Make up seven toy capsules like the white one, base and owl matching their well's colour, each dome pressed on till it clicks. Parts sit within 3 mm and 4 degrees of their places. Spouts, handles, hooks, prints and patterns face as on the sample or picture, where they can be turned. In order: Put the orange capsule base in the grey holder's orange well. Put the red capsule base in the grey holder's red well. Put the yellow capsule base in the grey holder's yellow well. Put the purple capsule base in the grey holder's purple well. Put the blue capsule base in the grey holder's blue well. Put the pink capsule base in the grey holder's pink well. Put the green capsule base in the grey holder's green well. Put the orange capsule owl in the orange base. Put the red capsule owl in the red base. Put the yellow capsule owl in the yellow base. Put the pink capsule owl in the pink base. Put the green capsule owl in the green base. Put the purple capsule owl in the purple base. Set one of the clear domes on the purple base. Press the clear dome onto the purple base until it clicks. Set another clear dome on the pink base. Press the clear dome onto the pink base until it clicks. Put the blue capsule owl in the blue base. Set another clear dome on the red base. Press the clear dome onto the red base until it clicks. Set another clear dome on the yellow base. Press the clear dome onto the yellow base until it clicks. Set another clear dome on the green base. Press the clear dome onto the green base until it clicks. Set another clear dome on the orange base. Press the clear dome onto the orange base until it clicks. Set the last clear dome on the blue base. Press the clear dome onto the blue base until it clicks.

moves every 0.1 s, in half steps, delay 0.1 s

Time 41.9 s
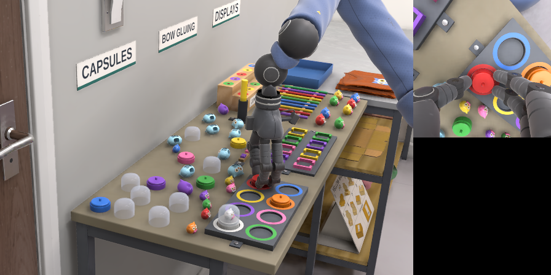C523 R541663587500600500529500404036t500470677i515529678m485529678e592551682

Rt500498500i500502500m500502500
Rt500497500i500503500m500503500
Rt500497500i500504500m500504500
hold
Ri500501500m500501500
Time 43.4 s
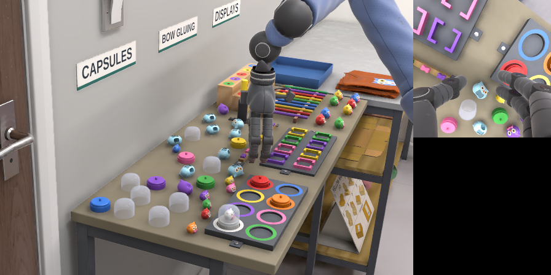C523 R538654610500600499501499400051t500462677i515536678m485536678e608552694

R490494586503538501500e547504524
R493494587503538501500e559474502
R493492587503536501500e557472498
R491492588501536502500e544492509
R489496594501536502500
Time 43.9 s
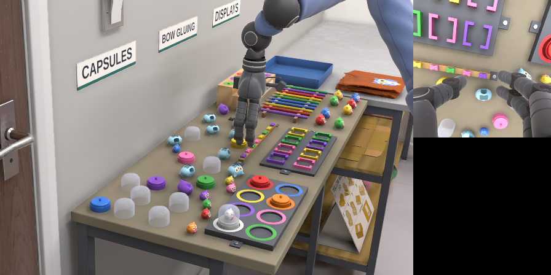C523 R534653633500600499467499406051t500462677i515536678m485536678e623550699

R489496594503534501500
R492496585503528501500
R495502564503520501500
R497508538503512501500
R499510517502506499500
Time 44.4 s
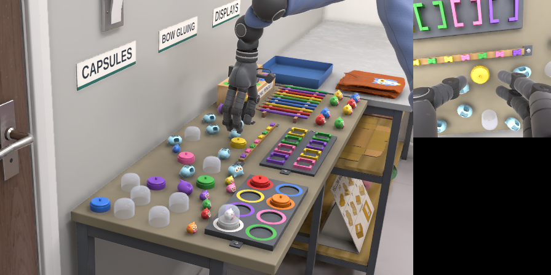C523 R531654652500600499447500415051t500462677i515536678m485536678e629551702

hold
R500498500501500502500
hold
hold
hold
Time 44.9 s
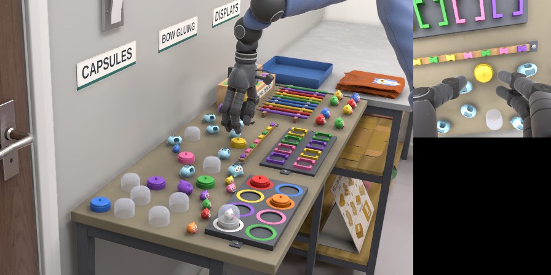C523 R531655654500600500446500416051t500462677i515536678m485536678e629552703

hold
R501498497
hold
R501498497
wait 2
R502510499
R503522498
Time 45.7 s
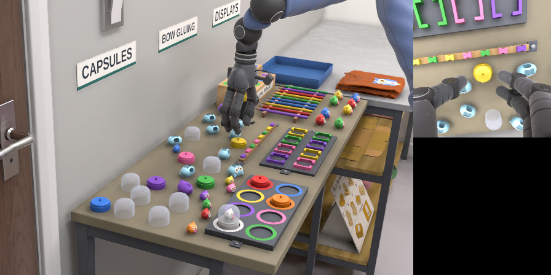C523 R531655653500600500446500416051t500462677i515536678m485536678e629553703

R502530496
R501534497
R502532499
R503524501
R502514499
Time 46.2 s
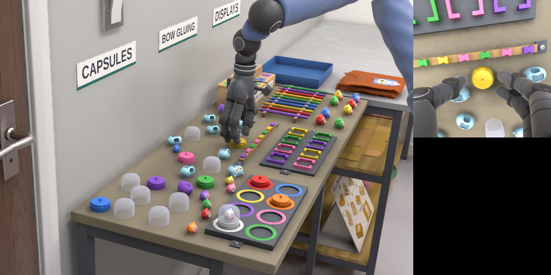C523 R531664653500600500446500416051t500462677i515536678m485536678e626557706

R502508499t500505500i500496500m500495500
R502504499t500508500i500493500m500493500
R502502499t500504499i500497499m500497499
Rt500503500i500497500m500497500
Rt500505500i500495500m500494500
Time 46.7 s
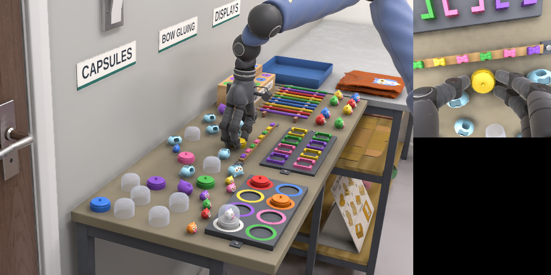C523 R531667653500600500446500416041t500468677i515531678m485531678e625558706

Rt500505500i500496500m500495500
Rt500499500i500495500m500500499
Rt500503499i500499500m500498499
Rt500506498i500497499m500495499
Rt500509498i500497499m500494499
Rt500507498m500496499
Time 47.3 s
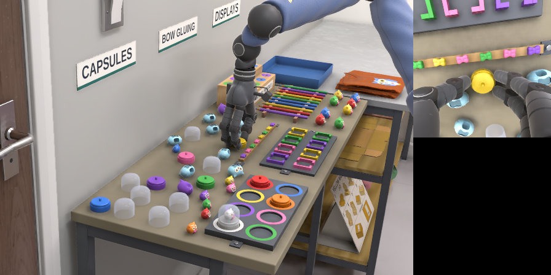C523 R531667653500600500446500416037t500470677i515529678m485530678e626558706

Rm500495499
Ri500496499
hold
R502496499
R502486499
R502472496i500495499m500494499
R503456483500502500500t500507498
R501446466
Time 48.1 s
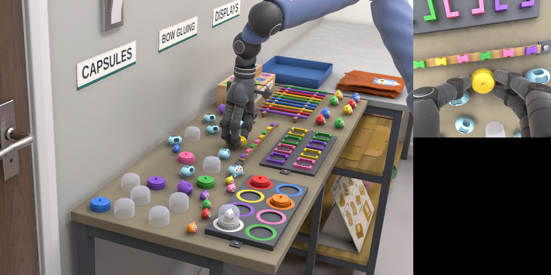C523 R531663653500600500446500416037t500470677i515529678m485530678e627556705

R501452437500504500500m500494498
R501464412500504500500t500508498e463482474
R503480397499506498500i500494498m500493498e449488471
R501490391499506498500
R501498391497506499500
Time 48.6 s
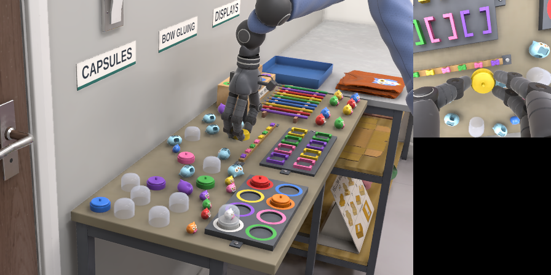C523 R532654632500600501442501419037t500470676i515529678m485529678e617551697

R503500390497508499500
R506502390497508499500
R503502390498506501500
R503502390498506501500
R504502391497508499500e435492450
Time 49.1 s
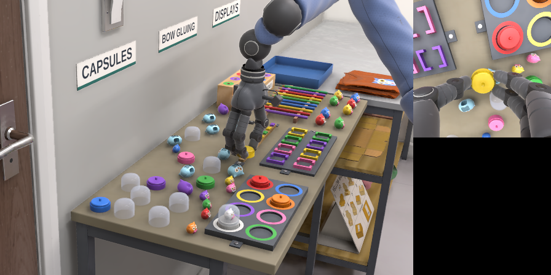C523 R533654603500600501437501422037t500470677i515529678m485529678e599549685

R502500392497508499500
R504500394497506499500
R503504404497504499500
R503506421496504501500
R502510448
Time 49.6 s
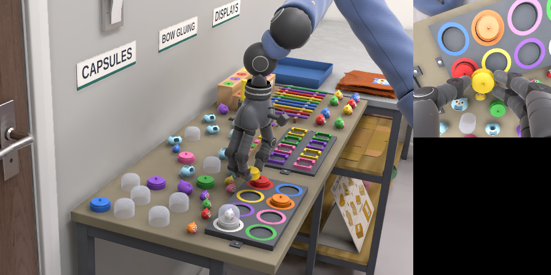C523 R534656575500600502433501426037t500470677i515529678m485529678e586544668

R503512472
hold
hold
hold
R502498499
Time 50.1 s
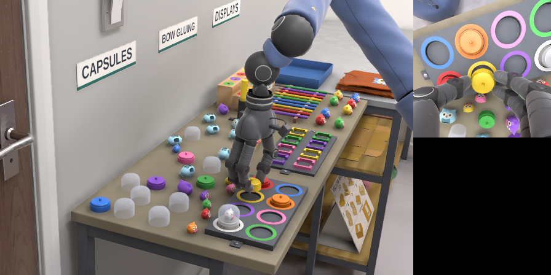C523 R534658570500600500432500427037t500470676i515529678m485529678e583545666

R502500499
R503506501
R503514501
R503518501
R502518499
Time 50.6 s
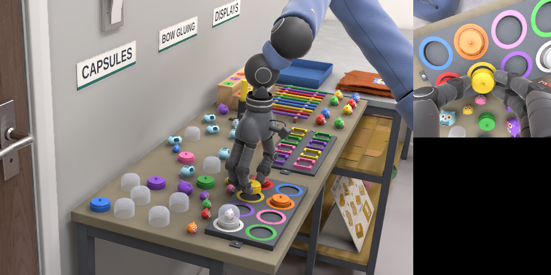C523 R534660570500600500432500427037t500470677i515529678m485529678e582546667

R502512499
R503508501
R503504501
R503500501
hold
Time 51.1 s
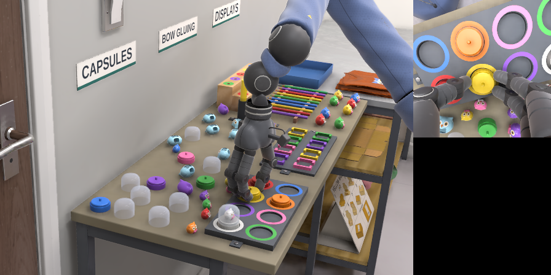C523 R534664570500600500432500427037t500470677i515529678m485529678e580548667

hold
hold
hold
R503496501
R504496502
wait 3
Rt500504499i500497499m500496499
Rt500499500i500499500m500499500
Rt500498500i500502500m500502500
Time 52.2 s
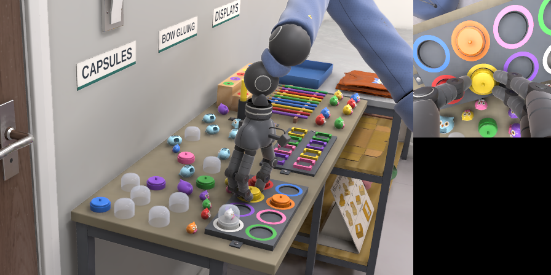C523 R534664570500600500432500427037t500470677i515529678m485529678e580548667

Rt500497500i500503500m500503500
Ri500503500m500503500
hold
R502492499t500496500i500505500m500504500
R500484500t500496500m500504500
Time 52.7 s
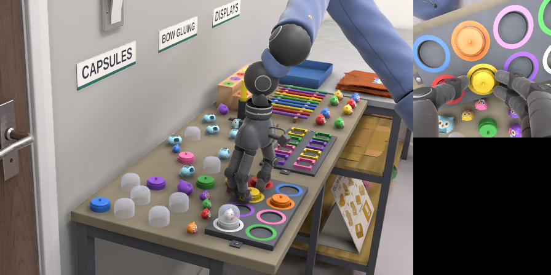C523 R534664570500600500432500427044t500466677i515532678m485532678e581548667

R488476503500492500500
R468470510500482500500
R443472516501472502500
R421480522501462502500e497484471
R410486524501452502500
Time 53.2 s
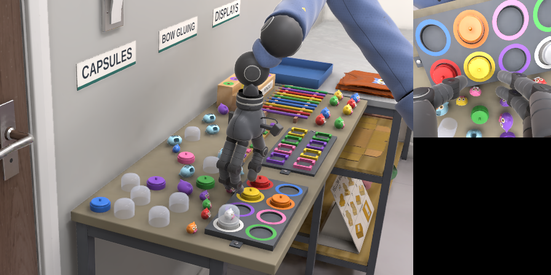C523 R525658572500600500445500417051t500462677i515536678m485536678e582544663

R407488526501446502500
R408488528501444502500e464514478
R408488528501442502500e461518478
R406490529501442502500
R409486525502446503500
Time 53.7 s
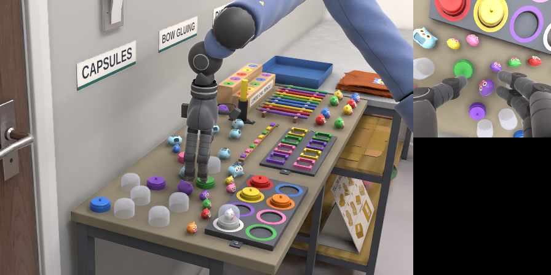C523 R499656579501600500493500400051t500462677i515536678m485536678e576544654

R414486522501454504500e462512468
R425492521499464503500e458524477
R446502520501476502500e469518480
R471506510502486503500
R489504502
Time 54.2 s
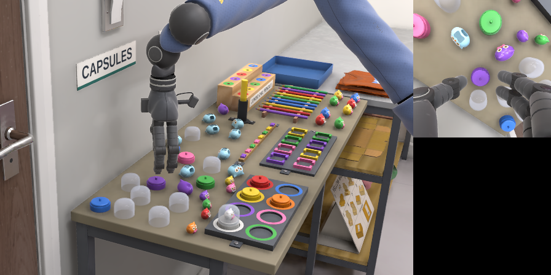C523 R478655584501600500527500404051t500462677i515536678m485536678e569546647

R500502500501498502500
hold
hold
hold
R502508499
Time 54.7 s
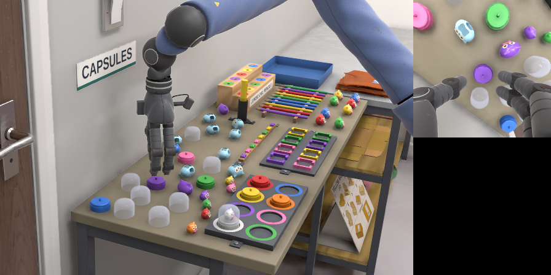C523 R478656584500600500529500404051t500462677i515536678m485536678e569546646

R502520499
R500530500
R501532502
R503528501
R504522499498500501500
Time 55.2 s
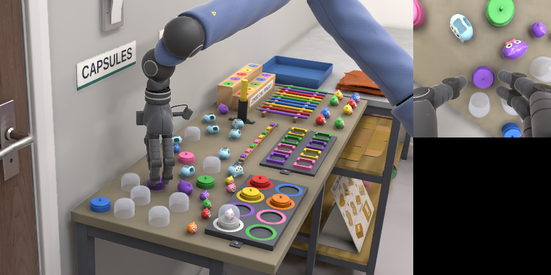C523 R477663584500600501529500404051t500462677i515536678m485536678e567549647

R504514499
R503508501t500505500i500496500m500496500
R502502499t500511500i500489500m500489500
R502500499t500503499i500498500m500497499
Rt500502500i500498500m500498500
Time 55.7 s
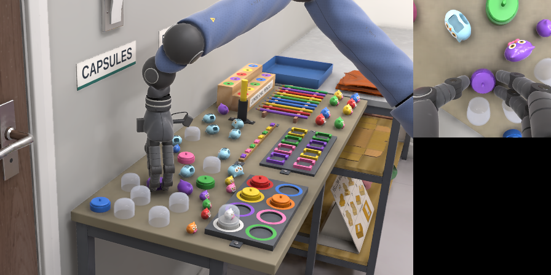C523 R477667584500600500529500404040t500468677i515531678m485531678e565552649

Rt500502500i500499500m500498500
Rt500506499i500496499m500495499
Rt500509498i500494499m500493499
R503494501t500509497i500494498m500493498
R503486501i500494499
R504474499t500508498
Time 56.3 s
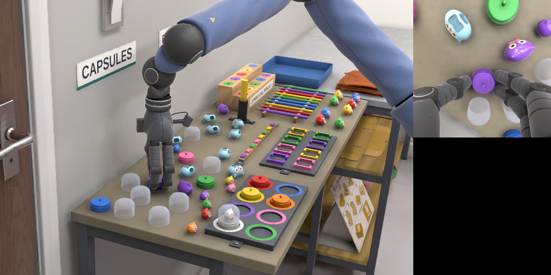C523 R477667584500600500529500404037t500470676i515530678m485530678e565552649

R513456491500498500500
R528446481500496500500
R553450467500494500500
R573462454500494500500
R586478445500492500500
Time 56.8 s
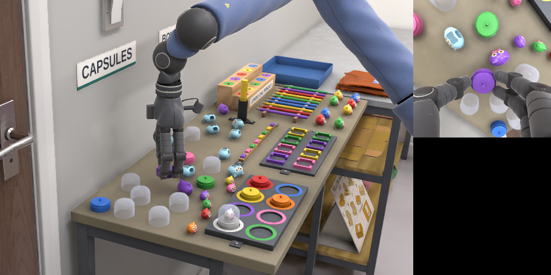C523 R488655577499600500533500405037t500470676i515530678m485530678e572545650

R589490443502490499500
R590496440501490497500
R590500440499490498500e508492502
R591504442499490498500
R589502443499490498500e489514509
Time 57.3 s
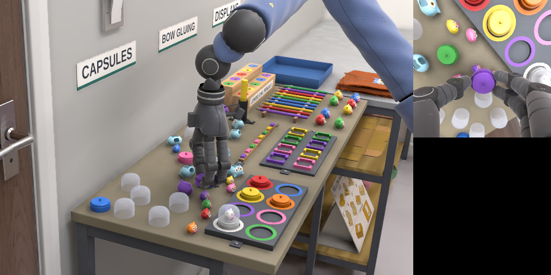C523 R509655564499600501540501408037t500470676i515530678m485530678e576542651

R581504448499492498500e475532517
R566508458498494497500e478526510
R546512472e484514501
R525512483499498498500e486510500
R510506493
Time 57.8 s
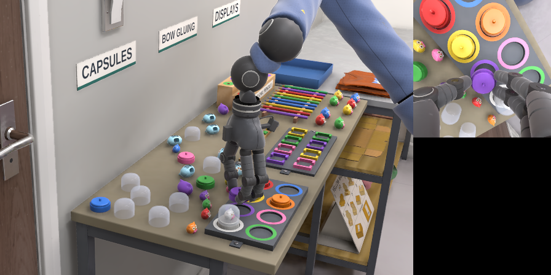C523 R527657553500600500545501411037t500470676i515530678m485530678e573545651

hold
R503498501
hold
hold
R503504501
R503514501
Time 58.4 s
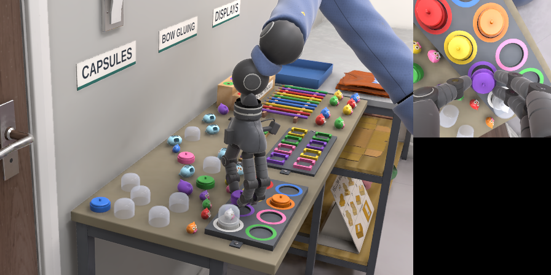C523 R527658553500600500546500411037t500470676i515530678m485530678e572546652

R503518501
R503518501
R503514501
R503508501
R503502501
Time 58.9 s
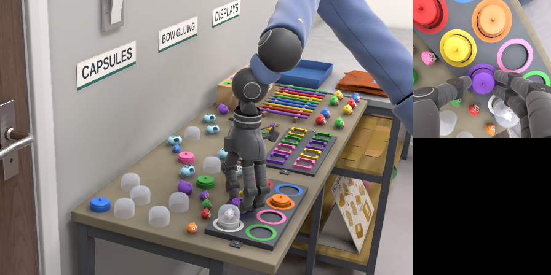C523 R527663553500600500546500411037t500470676i515530678m485530678e570548652

hold
hold
Rt500506499i500496499m500495499
Rt500502500i500499500m500498500
Rt500499500i500501500m500501500
Rt500498500i500502500m500502500
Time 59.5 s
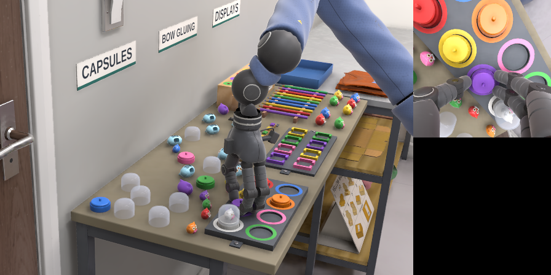C523 R527664553500600500546500411038t500469677i515530678m485530678e570548652

Rt500498500i500503500m500503500
Ri500502500
Rt500498500i500501500m500501500
hold
Rt500496500i500503500m500503500
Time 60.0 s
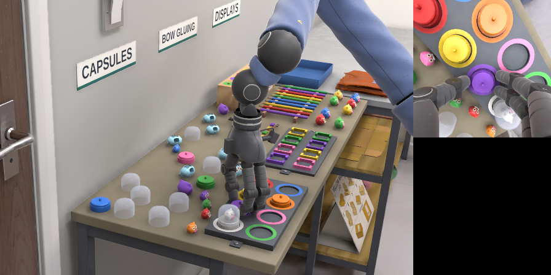C523 R527664553500600500546500411044t500467677i515533678m485533678e570548652

R502486499t500496500
R500474500i500503500
R497456499
R488446501500502500500
R460450501500506500500
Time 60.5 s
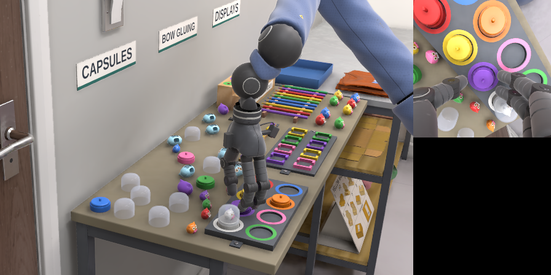C523 R526657553500600500546500411051t500462677i515536678m485536678e573545651

R430462504500508500500
R408480504500510500500
R398490503501512502500
R396494502501514502500
R397494504501516502500
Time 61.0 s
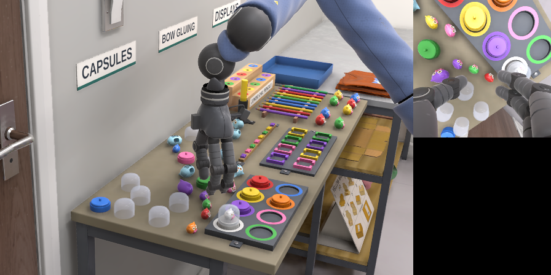C523 R507651554501600500538499408051t500462677i515536678m485536678e570543643

R395496505499516503500
R395496505499516503500
R394496504499514503500
R396498502502514503500
R397500504502514503500
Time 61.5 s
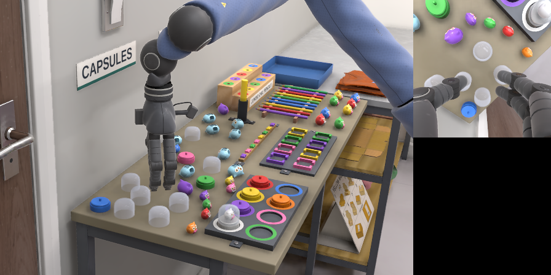C523 R475650554501600499523499403051t500462677i515536678m485536678e560546622

R398500503499514503500
R408508504499512503500
R426516504501508504500
R456522503501504504500
R482520502499502503500
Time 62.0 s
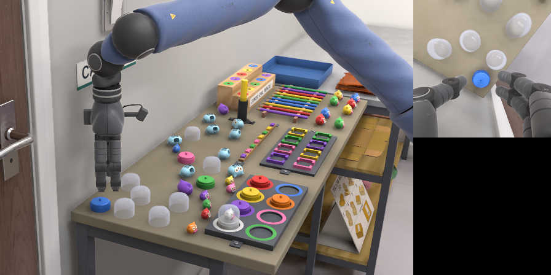C523 R450653554501600500513500401051t500462677i515536678m485536678e551554607

R497508499
R502500499
hold
R503498501
R503500501
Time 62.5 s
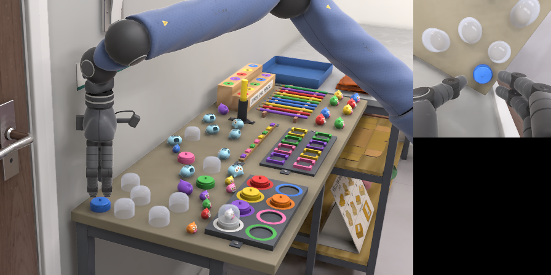C523 R449656554500600500513500401051t500462677i515536678m485536678e550555607

R500508500500502500500
R500518500
R500528500
R502532499
R503528498
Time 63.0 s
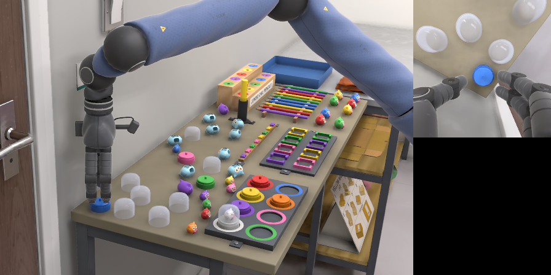C523 R448661554500600500512500401051t500462677i515536678m485536678e548558608

R503522501
R503514501
R503508501t500505500i500496500m500495500
R503502501t500508500i500493500m500493500
R503500501t500504499i500497499m500497499
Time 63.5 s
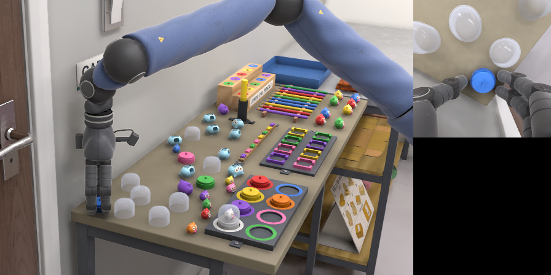C523 R448667554500600500512500401050t500463677i515535678m485535678e547559609

Rt500503500i500497500m500497500
Ri500499500m500495500
Rt500501500i500501500m500495500
Ri500499500m500499500
R503496501t500505498i500497499m500499499
R503486501t500508498i500495499m500497499
R503472501t500509498i500494499m500495498
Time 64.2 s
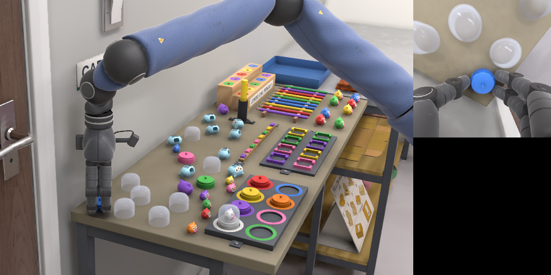C523 R448667554500600500512500401040t500468677i515531678m485530678e547560610

R504454499m500494498
R510446501i500494499m500493498
R531454506500498500500
R555468511
R580482516500496500500
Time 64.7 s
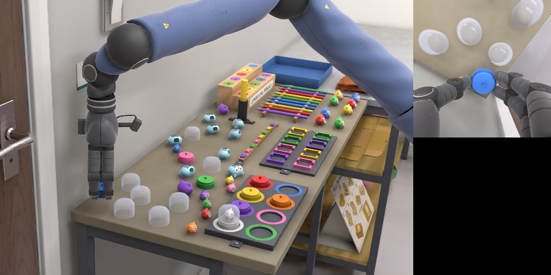C523 R451657555500600500512500401038t500470676i515530678m485530678e551554610

R597490519500494500500
R607494522502494499500
R609496523502494499500
R610498520501492497500
R608498521501492497500
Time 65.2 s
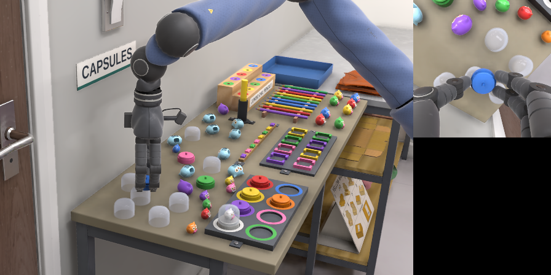C523 R479655561499600500518500402038t500470676i515530678m485530678e563548638

R609496523501492497500
R611496522501492497500
R609496523501492497500
R609498523501490497500
R608498521501490497500e540504560
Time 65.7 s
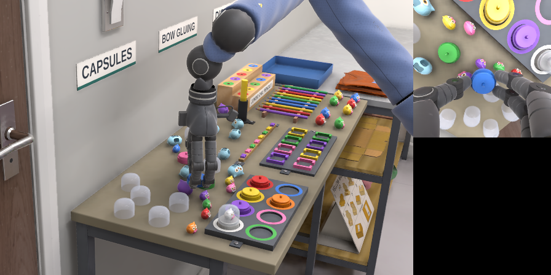C523 R508655568499600500526500403038t500470676i515530678m485530678e573549659

R610498520501492497500e559480545
R610496520501492497500e562480543
R609496523501492497500e551498550
R608498524501494497500
R607498522501494497500
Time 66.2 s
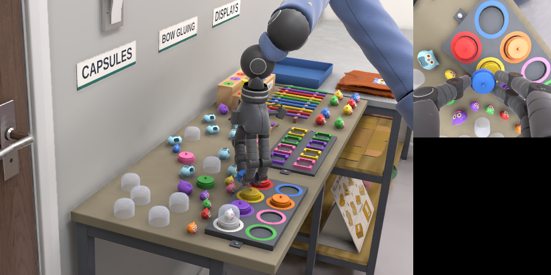C523 R537655575499600500534500406038t500470676i515530678m485530678e588547674

R597500519501494497500
R583502516501496497500
R557508510
R531510503501498497500
R512508499
